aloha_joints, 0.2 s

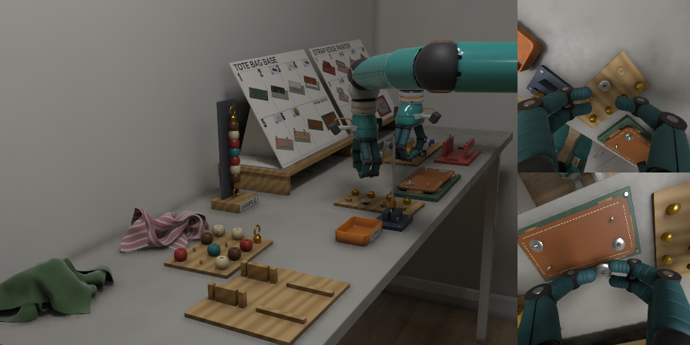R joints 82 43 -57 101 79 -98 7, 464 -83 78, 0 1 -100, 43 90 1, 15, tips 0 -18 129, 12 14 131, -12 14 131. L joints 101 42 -82 79 -86 82 -2, 546 92 80, -1 1 -100, 50 -86 -1, 29, tips 0 23 130, 12 -23 131, -12 -23 131. Torso joints 455. Base. Camera 273 1489 484, 34 -90 -27, -94 -35 -3
[1.759, 0.739, -1.434, 1.379, -1.493, 1.429, -0.040, 0.23, 0.000, 0.023, 0.130, 0.012, -0.023, 0.131, -0.012, -0.023, 0.131, 1.433, 0.747, -1.002, 1.762, 1.374, -1.717, 0.129, 0.12, 0.000, -0.018, 0.129, 0.012, 0.014, 0.131, -0.012, 0.014, 0.131, 0.455, 0.000, 0.000, 0.000]

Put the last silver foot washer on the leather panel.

[1.721, 0.718, -1.446, 1.375, -1.518, 1.388, -0.004, 0.23, 0.000, 0.023, 0.130, 0.012, -0.023, 0.131, -0.012, -0.023, 0.131, 1.354, 0.901, -0.961, 1.866, 1.401, -1.710, 0.095, 0.00, 0.000, -0.014, 0.128, 0.012, 0.011, 0.130, -0.012, 0.011, 0.130, 0.455, 0.000, 0.000, 0.000]
